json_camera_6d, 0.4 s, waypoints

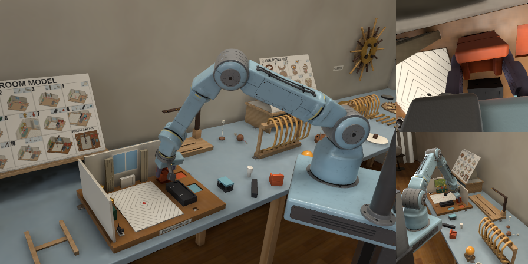R -147 160 1272, -31 75 58, 80 -12 58, 45. Base. Camera 702, 7 -91 -40
{"arm": {"position": [-0.147, 0.160, 1.272], "rotation": [-0.508, -0.648, 0.568, 0.803, -0.117, 0.584], "gripper": 0.045}, "base": [0.000, 0.000, 0.000]}

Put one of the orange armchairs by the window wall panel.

{"arm": {"position": [-0.147, 0.167, 1.275], "rotation": [-0.508, -0.648, 0.568, 0.803, -0.118, 0.584], "gripper": 0.036}, "base": [0.000, 0.000, 0.000]}
